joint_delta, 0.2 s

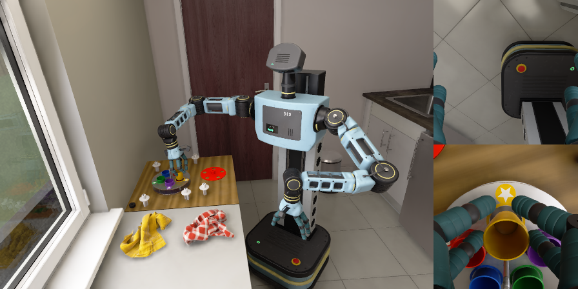R joints 85 80 -92 99 100 -85 -7, 423 -388 806, -9 19 -98, 91 42 0, 12, tips 19 -16 129, 19 13 128, -19 27 131, -19 -27 131. L joints 42 53 -60 119 -119 93 -33, 390 197 718, 0 0 -100, 0 -100 0, 112, tips 19 66 131, 19 -66 131, -19 -66 131, -19 66 131. Torso joints 577. Base. Camera 1186 568 1493, -67 -61 -42, -65 76 -8

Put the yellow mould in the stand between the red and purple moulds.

R492498495497496511497499t500500500i500500500m500485497r500515496 B500500500
